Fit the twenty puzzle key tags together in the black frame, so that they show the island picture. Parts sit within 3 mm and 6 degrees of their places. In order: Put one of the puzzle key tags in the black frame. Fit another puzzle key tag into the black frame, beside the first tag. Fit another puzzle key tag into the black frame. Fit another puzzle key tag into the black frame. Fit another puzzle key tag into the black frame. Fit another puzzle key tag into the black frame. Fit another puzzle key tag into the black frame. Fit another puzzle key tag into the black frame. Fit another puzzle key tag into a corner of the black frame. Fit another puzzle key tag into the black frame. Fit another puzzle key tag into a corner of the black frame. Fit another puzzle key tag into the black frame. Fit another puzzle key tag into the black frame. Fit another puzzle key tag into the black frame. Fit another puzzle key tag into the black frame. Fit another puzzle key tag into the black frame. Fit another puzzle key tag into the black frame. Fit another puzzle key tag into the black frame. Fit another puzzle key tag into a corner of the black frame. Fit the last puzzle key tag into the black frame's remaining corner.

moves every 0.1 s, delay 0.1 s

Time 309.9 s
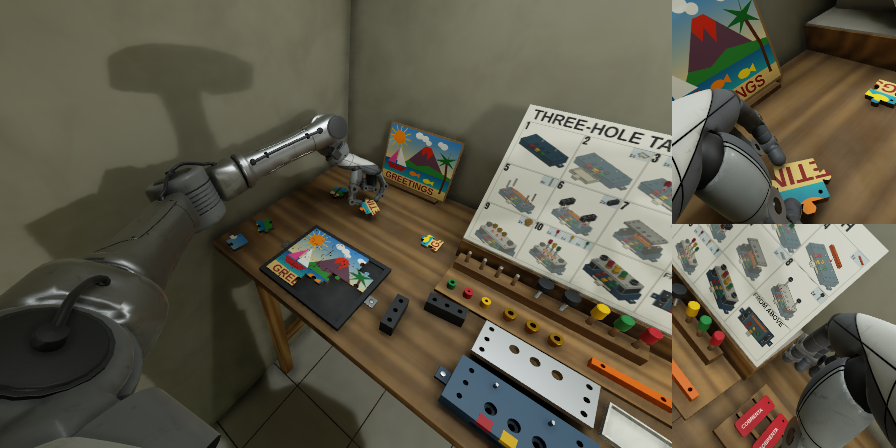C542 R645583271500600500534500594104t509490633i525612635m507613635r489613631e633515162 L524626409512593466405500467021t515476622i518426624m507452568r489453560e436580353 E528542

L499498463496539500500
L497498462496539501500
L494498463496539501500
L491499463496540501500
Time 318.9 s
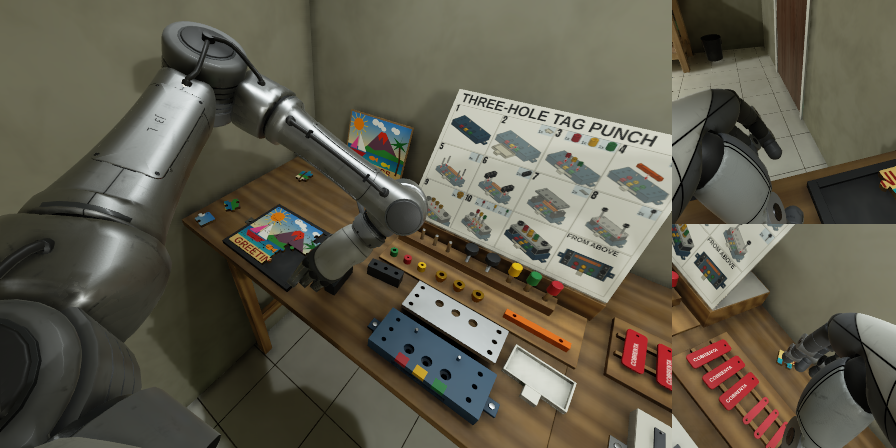C542 R645583271500600500534500594104t509490633i525612635m507613635r489613631e633515162 L487616345457583535563499578031t514482623i517417624m507453580r489457571e456530358 E528542

hold
L495500506499488499500
R499499499 L493500512499476498500
L490500518499467497500
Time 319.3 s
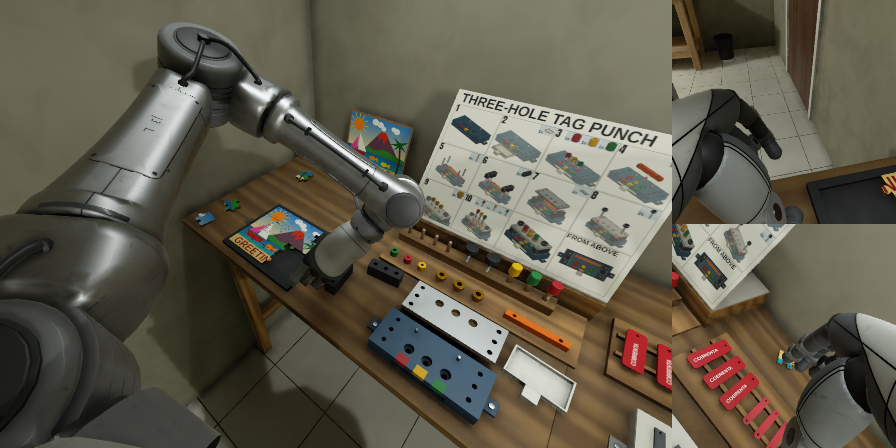C542 R645583271500600500534500594104t509490633i525612635m507613635r489613631e633515162 L486616346456584532558500581031t514482623i517417624m507453580r489457571e454530358 E528542

L487500520499463496500e468501498
L486501521499461496500e467502497
L486501521500461496500e467503496
L486500520501461496500e465503494
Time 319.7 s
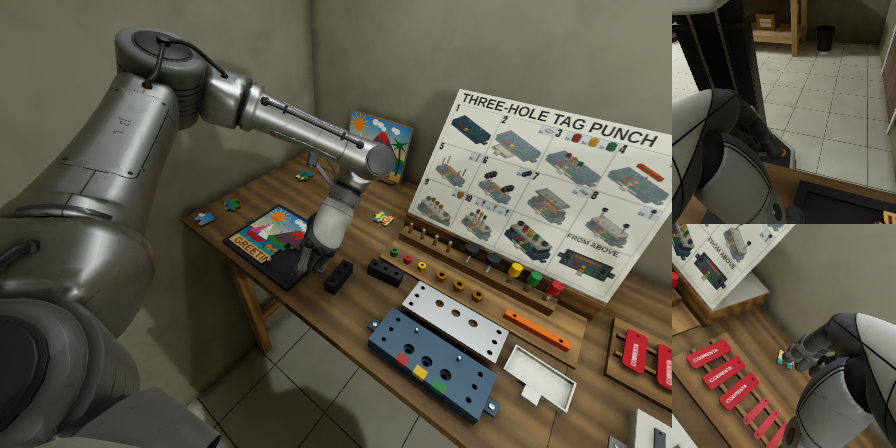C542 R645583271500600500534500594104t509490633i525612635m507613635r489613631e633515162 L481617354450586502503500600031t514482623i517417624m507453580r489457571e441531357 E528542

L485500520501461495500e463502492
L485500520501461495500e463501490
L484501520502461496500e464501489
L484501519503462497500e463499486
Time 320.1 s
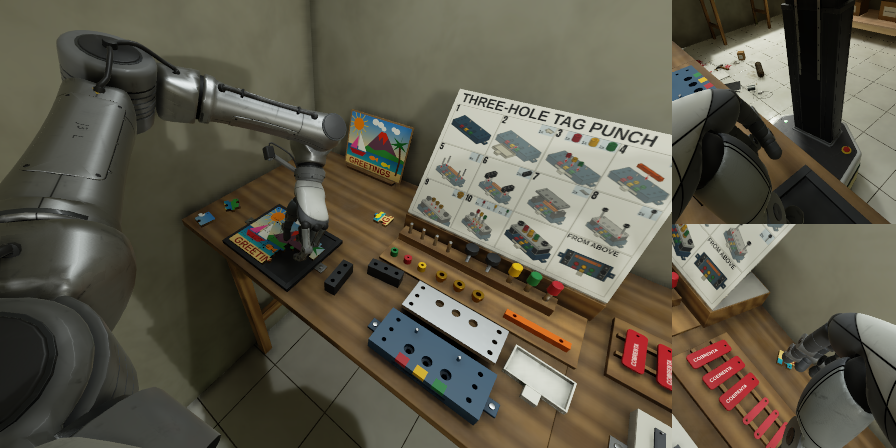C542 R645583271500600500534500594104t509490633i525612635m507613635r489613631e633515162 L476617361462589477448500586031t514482623i517417624m507453580r489457571e426531354 E528542

L484500518503462497500e463498484
L484500518504461497500e462496481
L484501518504461498500e463496479
L484500517504461498500e465493477
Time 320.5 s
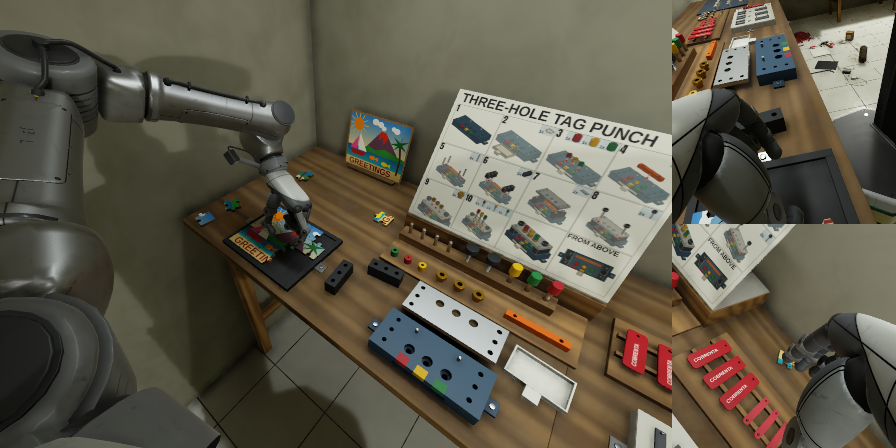C542 R645583271500600500534500594104t509490633i525612635m507613635r489613631e633515162 L471618369482592465410499544031t514482623i517417624m507453580r489457571e410530347 E528542

L485501516504461499500
L485500516505461500500
L485500515505461500500
L486500515505461501500
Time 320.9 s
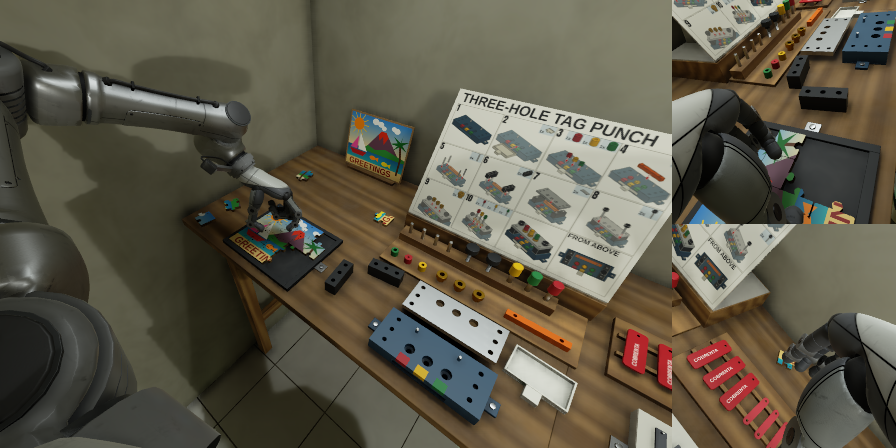C542 R645583271500600500534500594104t509490633i525612635m507613635r489613631e633515162 L466618377503594465401499489031t514482623i517417624m507453580r489457571e395527337 E528542

L486501514505462502500e479489476
L489501511504468501500e486487481
L492500509504474501500
L493501508503476502500
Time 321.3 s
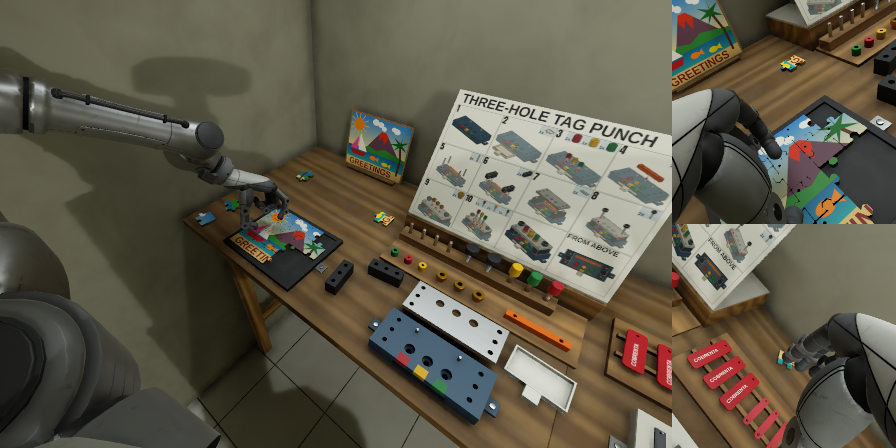C542 R645583271500600500534500594104t509490633i525612635m507613635r489613631e634515163 L461619384517595475419499441031t514482623i517417624m507453580r489457571e386523327 E528542

L494500507503479502500
L496499505502482501500e493501492
L497499504502484501500e490510492
L496500504502484501500e489514493
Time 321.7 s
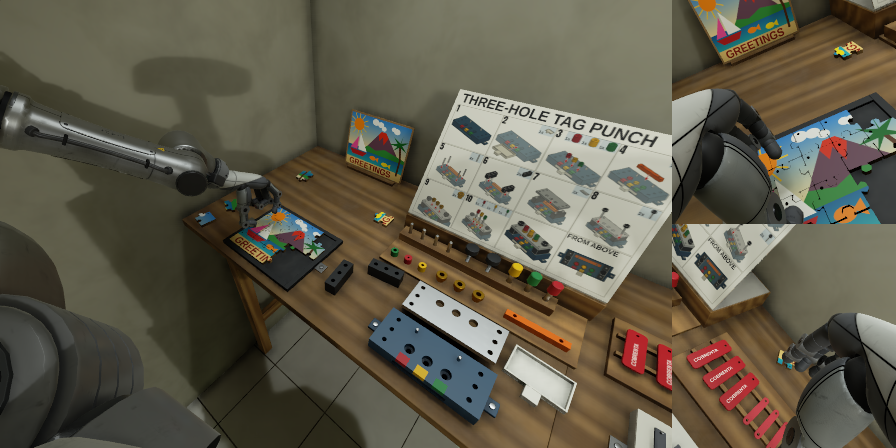C542 R645583271500600500534500594104t509490633i525612635m507613635r489613631e633515163 L458619388520596483440499420031t514482623i517417624m507453580r489457571e383521323 E528542

L495500505502483501500e490515494
L492501508501475502500
L490500512502466503500
L489499516502461503500
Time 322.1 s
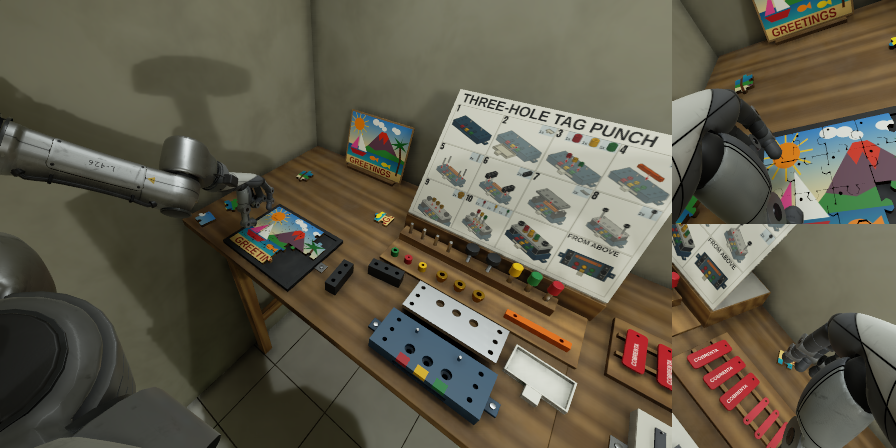C542 R645583271500600500534500594104t509490633i525612635m507613635r489613631e634515162 L456620391521597491468498405031t514482623i517417624m507453580r489457571e379526320 E528542

L489499516501461504500
L489500516500461504500
L490501516500460504500
L490501516499460505500e527503530
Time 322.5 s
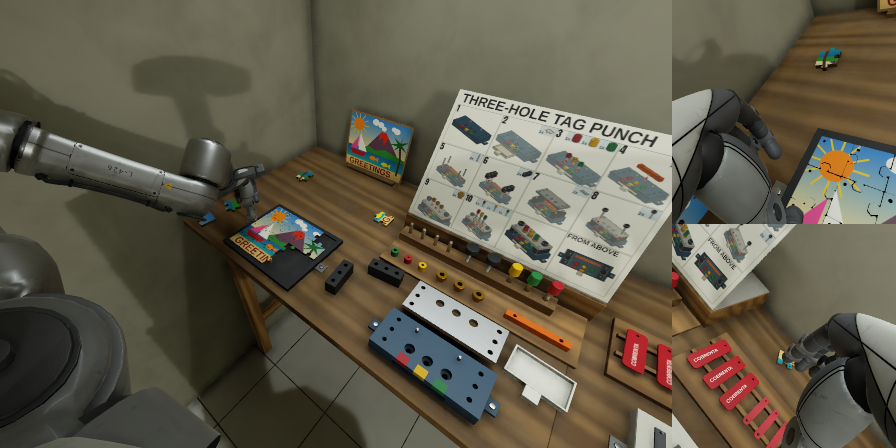C542 R645583271500600500534500594104t509490633i525612635m507613635r489613631e634515163 L451620398518598502517499401031t514482623i517417624m507453580r489457571e382529324 E528542

L489501516498460505500e532502532
L490500516497461504500e535502532
L490500516497461504500
L489500517496460504500
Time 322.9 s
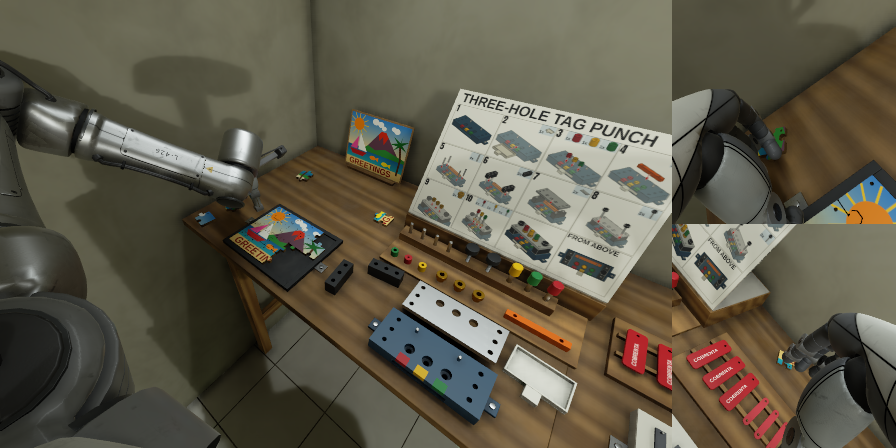C542 R645583271500600500534500594104t509490633i525612635m507613635r489613631e633515162 L446620406510599508573499431031t514482623i517417624m507453580r489457571e393530335 E528542

L489501517496460503500
L490500517495461503500
L490500517495461502500e541508524
L489500516495461501500e544509524
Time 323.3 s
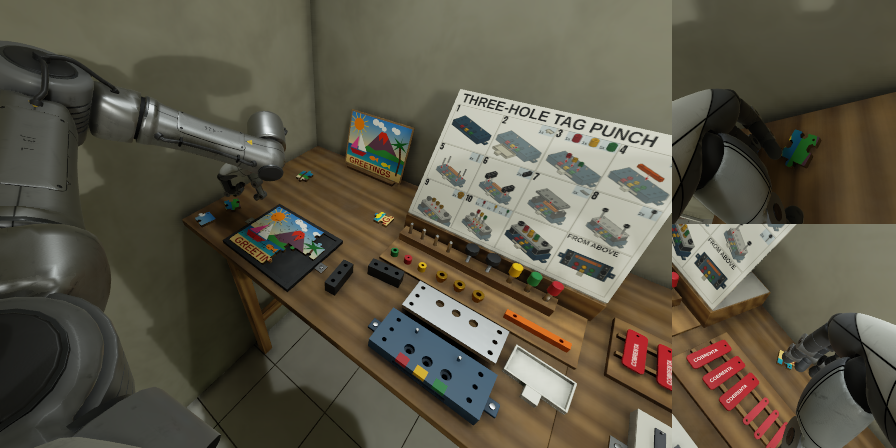C542 R645583271500600500534500594104t509490633i525612635m507613635r489613631e633515162 L440621414502600506598499481031t514482623i517417624m507453580r489457571e407533346 E528542

L490500516496462501500e544511521
L492499513496469500500e537512516
L494499509497477500500e530512512
L496498504499487500500
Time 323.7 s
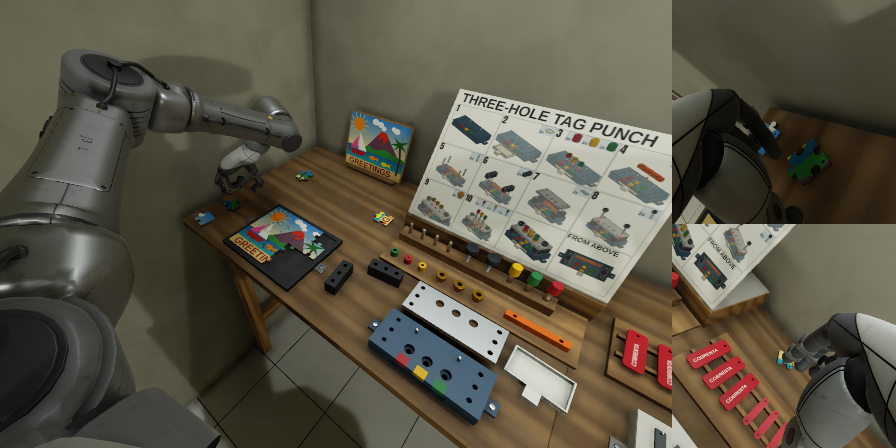C542 R645583271500600500534500594104t509490633i525612635m507613635r489613631e633515162 L437622419500600501596500527031t514482623i517417624m507453580r489457571e422537353 E528542

L498499501
hold
L500499499
hold
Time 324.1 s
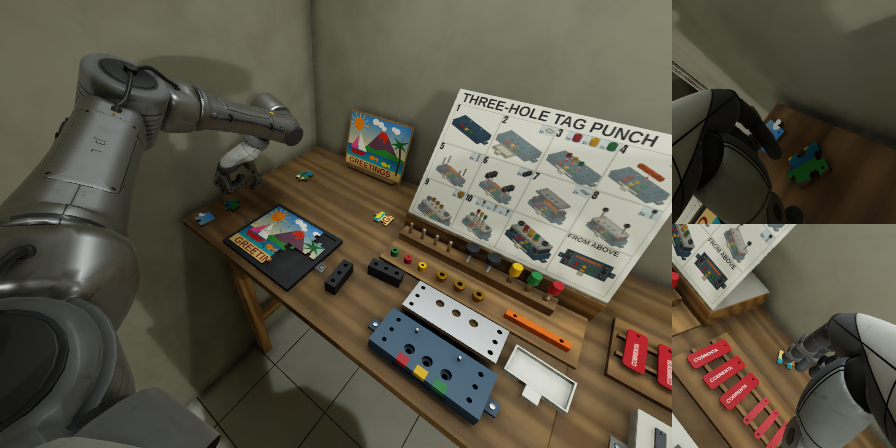C542 R645583271500600500534500594104t509490633i525612635m507613635r489613631e633515162 L436621421500600500593500538031t514482623i517417624m507453580r489457571e426538355 E528542

hold
L500499499
hold
L500499499
hold
L500499499
hold
L496502498
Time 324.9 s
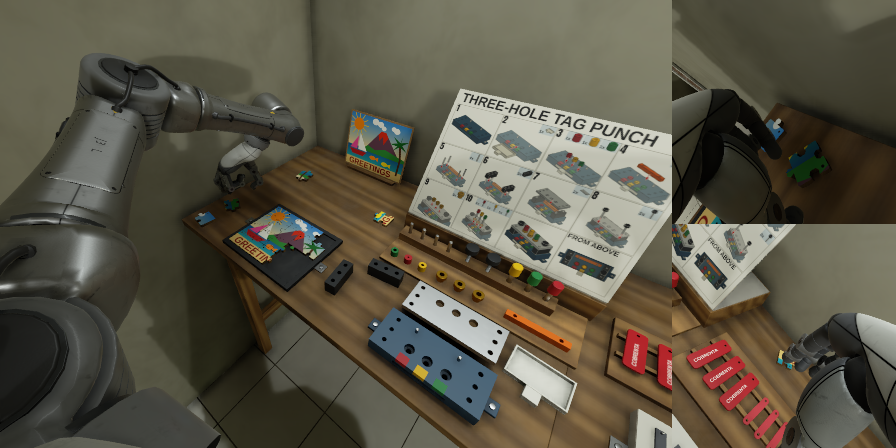C542 R645583271500600500534500594104t509490633i525612635m507613635r489613631e633515162 L436621421500600500593500537031t514482623i517417624m507453580r489457571e426538355 E528542

L489510494
L482517491500499500500
L480520491
L483518493500499500500
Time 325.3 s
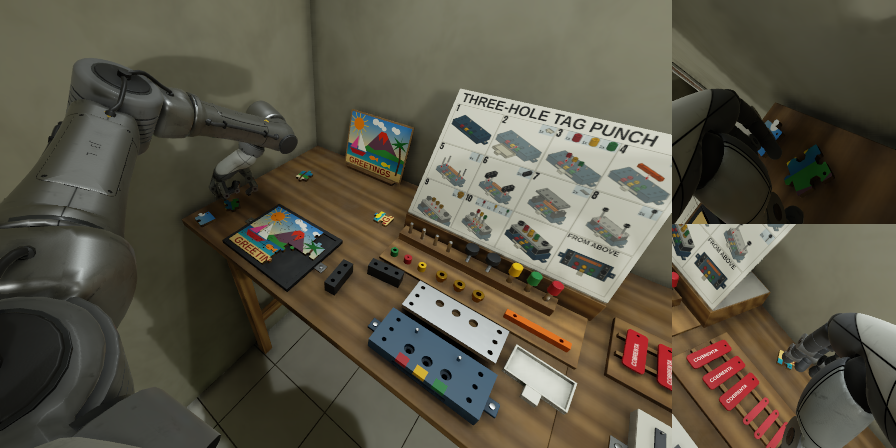C542 R645583271500600500534500594104t509490633i525612635m507613635r489613631e633515162 L431626419500600500592500538031t514482623i517417624m507453580r489457571e423540354 E528542

L490516495
L497511498
L500507499
L500503499
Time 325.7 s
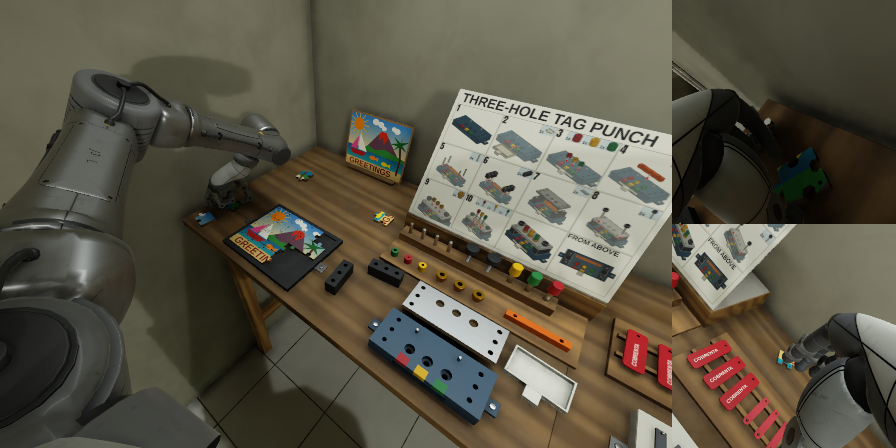C542 R645583271500600500534500594104t509490633i525612635m507613635r489613631e633515162 L428633417500600500592500539031t514482623i517417624m507453580r489457571e421543354 E528542

hold
hold
Lt500497499i500503499
Lt501496499i500505499
hold
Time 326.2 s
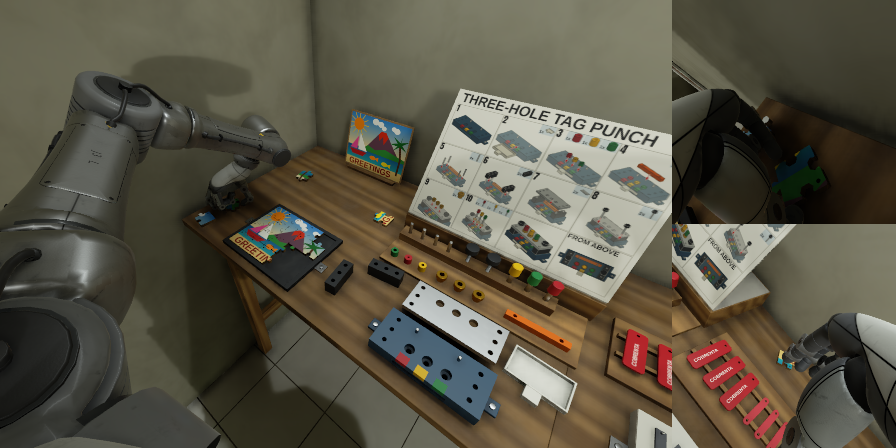C542 R645583271500600500534500594104t509490633i525612635m507613635r489613631e633515162 L428633417500600500592500539028t515480622i517419623m507453580r489457571e421544354 E528542

Lt500497500i500505500
Li500504500
Li500504500
Lt501496500i501504500
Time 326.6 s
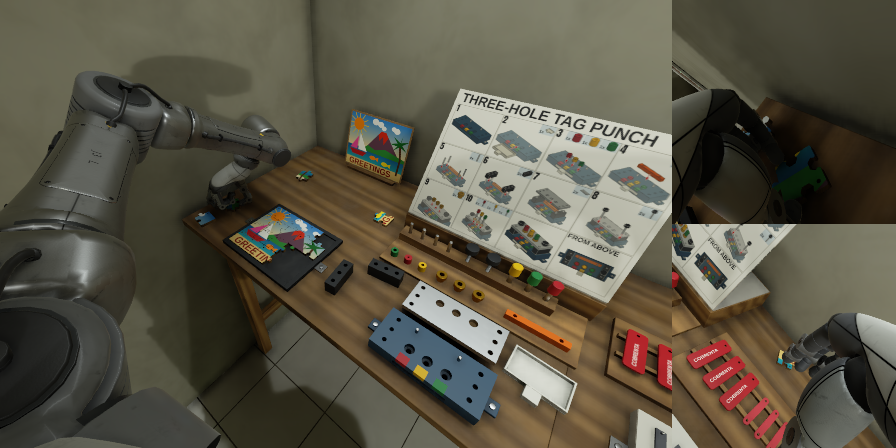C542 R645583271500600500534500594104t509490633i525612635m507613635r489613631e633515162 L428633417500600500592500539023t515477622i517424623m507453580r489457571e421544354 E528542

Li500500501
Lt500497499i500502499
Lt500496499i501505498m500500497r500500498
L499499499t500497499r500500497
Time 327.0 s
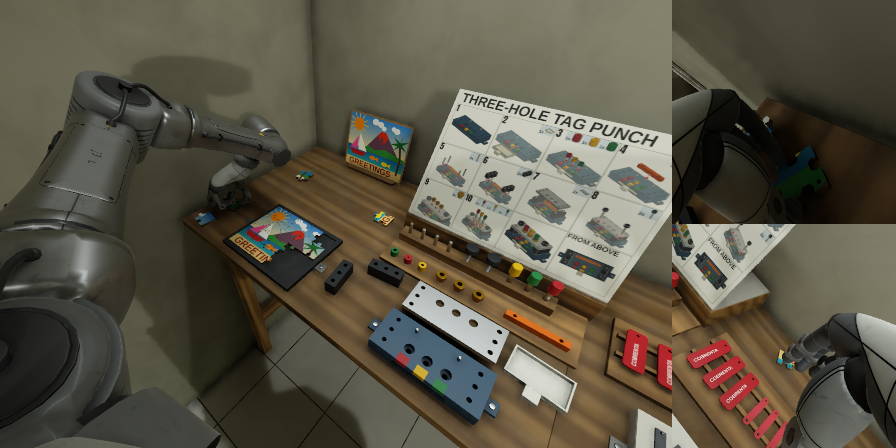C542 R645583271500600500534500594104t509490633i525612635m507613635r489613631e633515162 L428633417500600500592500539020t515475622i517425623m507453580r489457571e421543354 E528542

L499496499t500495499i501506499m500500496r500500497
L499491499t500494499m500500497r500500497
L500486499t500493499i500507498m500500497r500500497
L500484499t501492498i501508497m500500497r500499497
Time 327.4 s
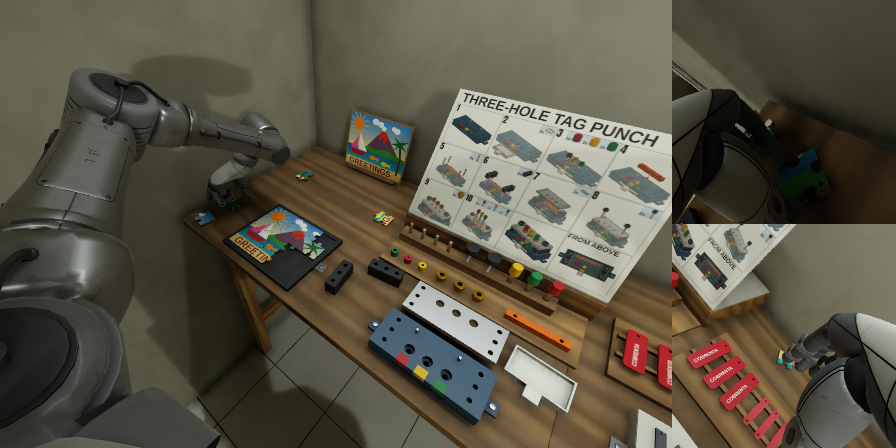C542 R645583271500600500534500594104t509490633i525612635m507613635r489613631e633515162 L428631417500600500592500539020t515476622i518426624m507453575r489457567e421543353 E528542

L500486499
L499489499t501490498i502510497m500500497r500499498
hold
Lt501489498i502511496m500500497r500499497
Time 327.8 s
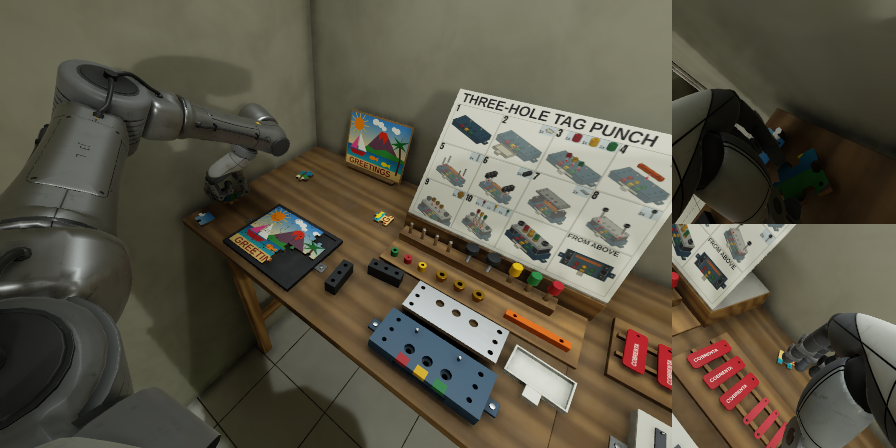C542 R645583271500600500534500594104t509490633i525612635m507613635r489613631e633515162 L428626417500600500592500539020t515476622i518426624m507453572r489456564e419540353 E528542

hold
L500499499t501490498i501511496m500499498
L501499497500505500500t501490498m500499498r499499499
L505499494500516500500e493491496
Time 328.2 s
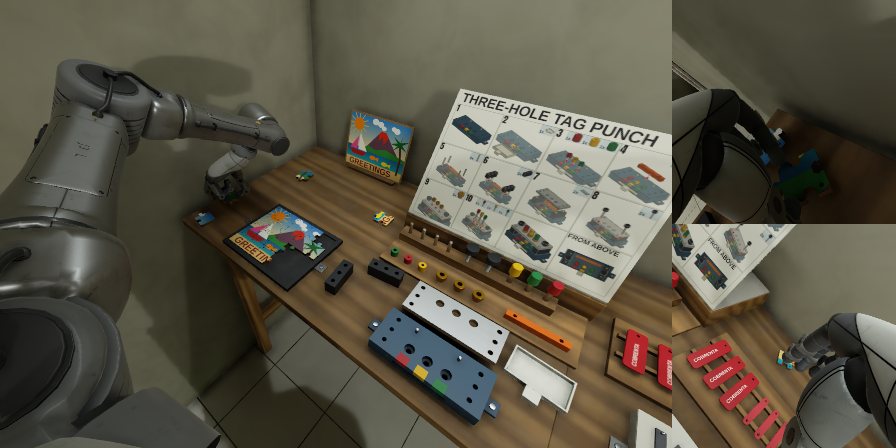C542 R645583271500600500534500594104t509490633i525612635m507613635r489613631e633515162 L428626417500600500592500538020t515476623i518426624m507452569r489454561e419540353 E528542

L507499491500527500500t501489497r500499499
L509498489501534499500
L510499488501537499500
L511499487501539499500
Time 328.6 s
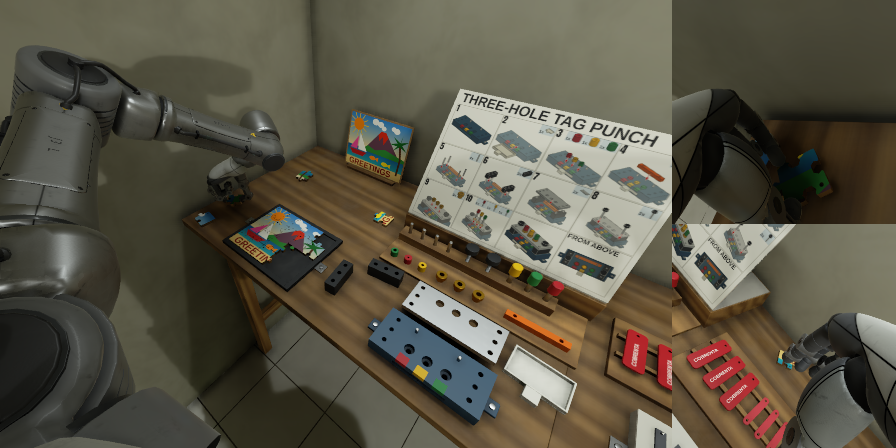C542 R645583271500600500534500594104t509490633i525612635m507613635r489613631e633515162 L431626414500600500600500499021t515476623i517426624m507452568r489453560e412535349 E528542

L511500487501539500500
L510500488501539499500e474493482
L510500488500539499500e476493482
L510499488500539499500e476495481
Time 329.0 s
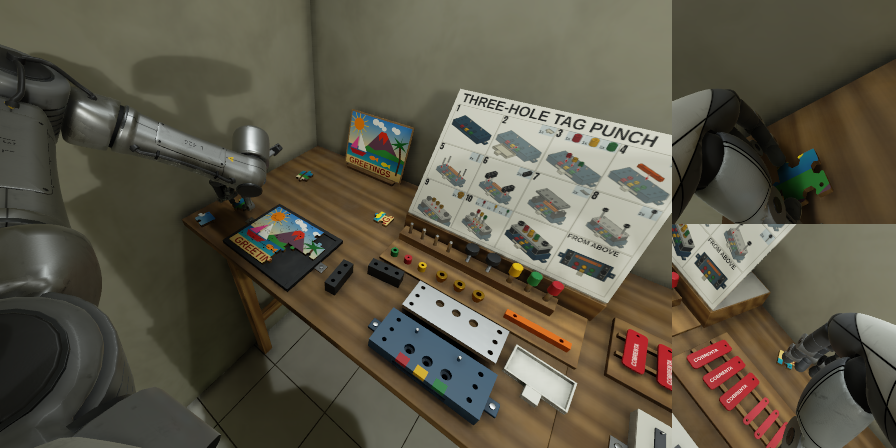C542 R645583271500600500534500594104t509490633i525612635m507613635r489613631e633515162 L436626409500600501583500445021t515476623i517426624m507452568r489453560e401532342 E528542

L510499488501539498500e475497479
L510499488501539498500
L510499488501539498500
L509499488500539498500
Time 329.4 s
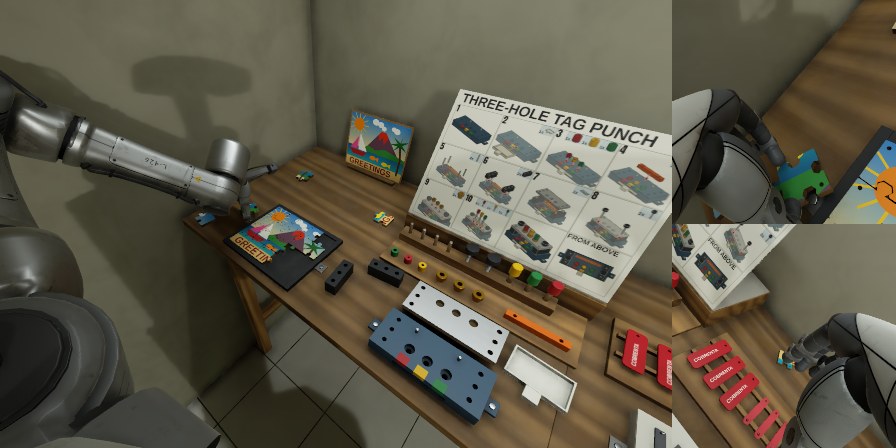C542 R645583271500600500534500594104t509490633i525612635m507613635r489613631e633515162 L440626405501600501547500412021t515476623i517426624m507452568r489453560e391530334 E528542

L509500489500539498500
L510499489500539498500
L509499489500539498500
L509499489500539498500
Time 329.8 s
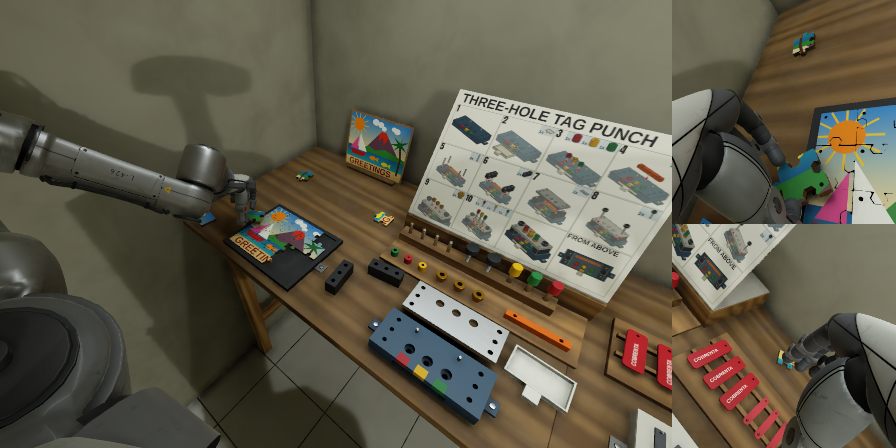C542 R645583271500600500534500594104t509490633i525612635m507613635r489613631e633515162 L446626399503600499485500401021t515476623i517426624m507452568r489453560e383529326 E528542

L509499490500537499500
L508499492500532499500
L508499493499529499500
L507499493499525499500
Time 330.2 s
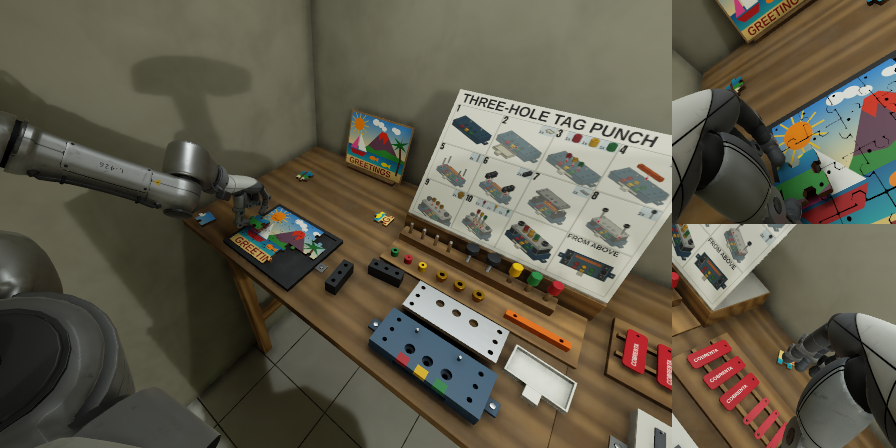C542 R645583271500600500534500594104t509490633i525612635m507613635r489613631e634515162 L450626395503600497439500421021t515476623i517426624m507452568r489453560e381527323 E528542

L505498495500521499500e515485511
L504499495500518500500e511492509
L505500493499518501500e506501507
L506500492499521501500e503509507
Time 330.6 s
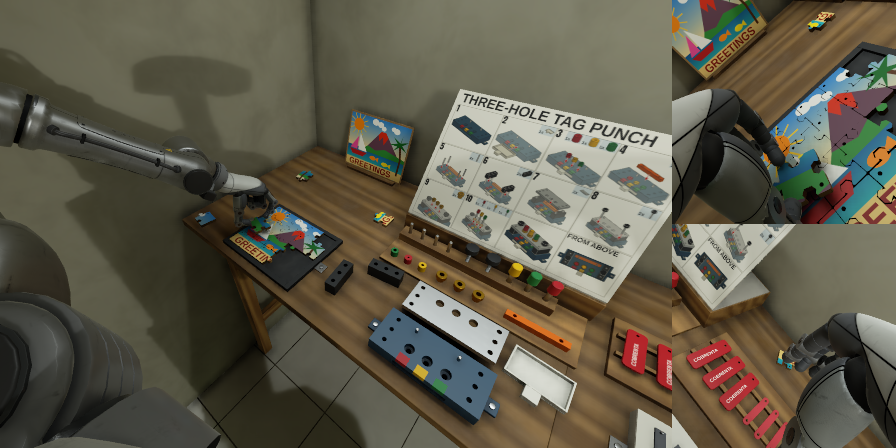C542 R645583271500600500534500594104t509490633i525612635m507613635r489613631e633515162 L452626394503600497420501440021t515476623i517426624m507452568r489453560e386522326 E528542

L508499490499529500500e503515509
L511499488499536500500e508516514
L513498487498539499500e514516519
L513498488498540499500e519514522
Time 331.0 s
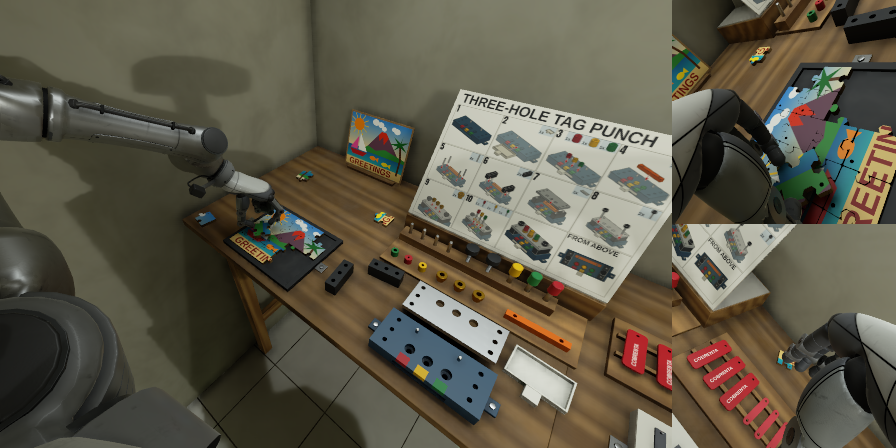C542 R645583271500600500534500594104t509490633i525612635m507613635r489613631e634515162 L455626390501600496403500476021t515476623i517426624m507452568r489453560e387527330 E528542

L512499488499540500500e522512523
L511500487499540501500e524512523
L511500487498539501500e526513523
L511499488498539501500e529511523
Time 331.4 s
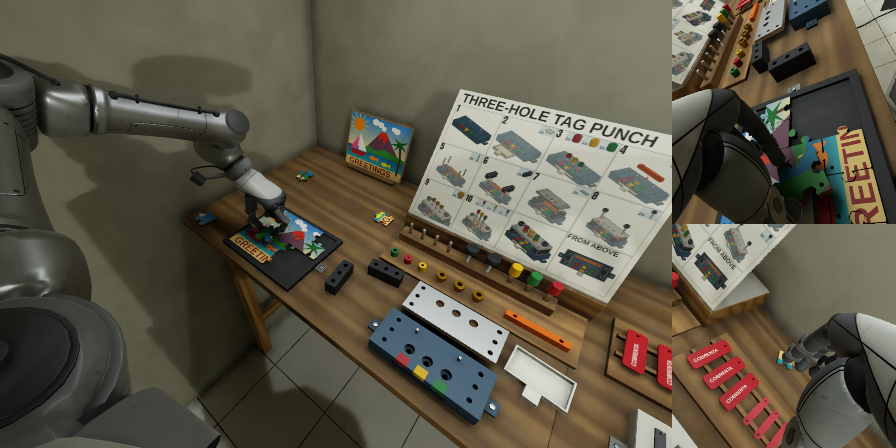C542 R645583271500600500534500594104t509490633i525612635m507613635r489613631e633515162 L461626384498600495408500539021t515476623i517426624m507452568r489453560e395532338 E528542

L510499488499540501500e530509522
L510500487499540501500e530508520
L510500488499539502500e530507518
L510500488500538502500e529507517
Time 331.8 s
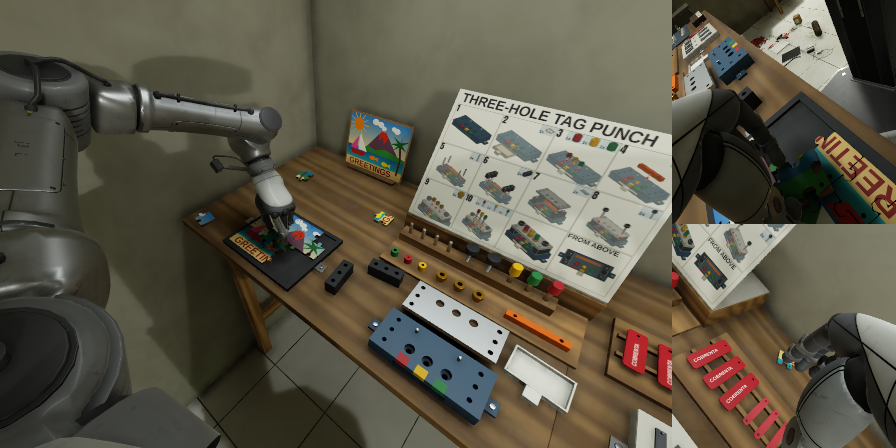C542 R645583271500600500534500594104t509490633i525612635m507613635r489613631e633515162 L465625379496600495443501582021t515476623i517426624m507452568r489453560e406535346 E528542

L510500489500536502500e527505514
L509501489500534502500e525504512
L508501489500533502500e524504511
L508501490500532501500e522502509
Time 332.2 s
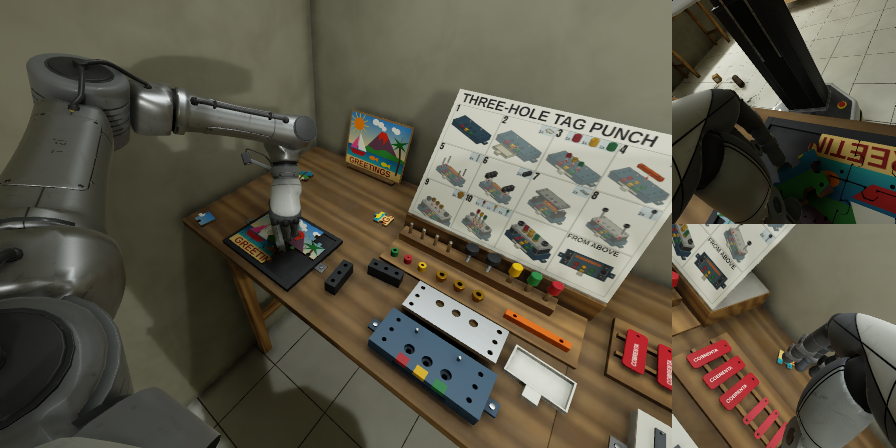C542 R645583271500600500534500594104t509490633i525612635m507613635r489613631e633515162 L469626376493600498485500599021t515476623i517426624m507452568r489453560e416537351 E528542

L508501490500530501500e521501508
L508502491500528501500e521498507
L507502491500527501500e519498506
L506503492500525501500
